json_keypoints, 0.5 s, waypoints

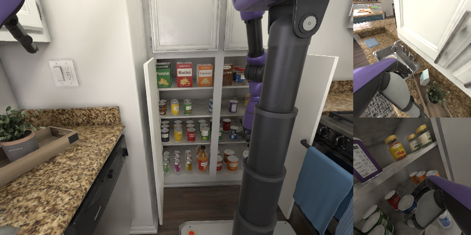R -188 -841 568, 42 -78 -46, -88 -48 0, 68, tips 26 35 217, 36 129 219, 6 128 219, -22 122 213, -48 125 191. L 783 100 1280, 39 -47 -79, -39 -86 32, 168, tips 26 19 216, 37 -182 218, 7 -183 219, -22 -184 213, -49 -181 180. Camera 338 549 1301, 0 -92 -39, -100 1 -3
{"right": {"points": [-238.4, -747.6, 623.7, -149.1, -819.9, 567.9, -226.0, -861.8, 568.0], "thumb": [25.6, 35.1, 217.3], "index": [36.2, 129.2, 219.3], "middle": [6.4, 128.4, 219.3], "ring": [-21.7, 121.7, 212.6], "little": [-47.8, 125.4, 191.2]}, "left": {"points": [736.8, 156.0, 1375.5, 746.3, 18.6, 1310.1, 820.5, 180.8, 1250.5], "thumb": [26.4, 18.6, 216.2], "index": [36.8, -182.4, 218.3], "middle": [7.0, -183.0, 219.2], "ring": [-21.9, -183.9, 212.8], "little": [-49.0, -180.8, 180.0]}}

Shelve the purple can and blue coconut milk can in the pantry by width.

{"right": {"points": [-237.6, -746.5, 620.2, -147.9, -818.9, 563.6, -228.7, -861.7, 564.1], "thumb": [25.6, 32.4, 217.5], "index": [36.6, 131.6, 219.7], "middle": [6.4, 130.5, 219.4], "ring": [-21.7, 124.7, 212.6], "little": [-47.8, 128.4, 191.2]}, "left": {"points": [737.7, 156.3, 1374.8, 747.1, 18.8, 1309.5, 821.4, 180.9, 1249.8]}}
